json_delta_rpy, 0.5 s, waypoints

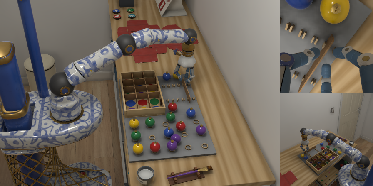R 671 169 66, -1 0 -100, 100 -1 -1, 27, tips 0 -21 147, 19 11 147, -19 11 147. Base. Camera 254 -1313 1191, 9 77 -63, 99 -12 0

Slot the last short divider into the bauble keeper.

{"arm": {"position": {"x": 0.2, "y": 0.7, "z": -16.7}, "rotation": {"roll": 0.0, "pitch": -0.2, "yaw": -0.1}, "grip": 0.06, "thumb": {"thumb_x": 0.0, "thumb_y": 9.5, "thumb_z": 0.0}, "index": {"index_x": -8.7, "index_y": -5.4, "index_z": 0.1}, "middle": {"middle_x": 8.3, "middle_y": -4.5, "middle_z": 0.1}}, "base": {"forward": -0.1, "left": -0.1, "turn_left": 0.0}}
